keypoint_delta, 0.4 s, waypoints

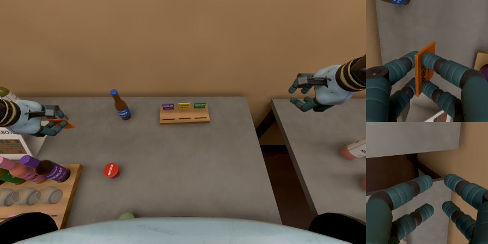R 331 344 297, 0 92 39, 1 -39 92, 12, tips 19 -1 128, 19 27 131, -19 27 131, -19 0 125. L -387 417 262, 4 92 40, 7 39 -92, 0, tips 19 1 129, 19 -13 134, -19 -14 134, -19 0 127. Base. Head 0 57. Camera 1468, 0 84 54, 100 0 0

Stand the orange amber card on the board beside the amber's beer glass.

R500500500501500499501500500i500499501m500499501r500499501 L407484445484500496485501496t501494497i500512496m500510497r500492496 B500499500 E500500
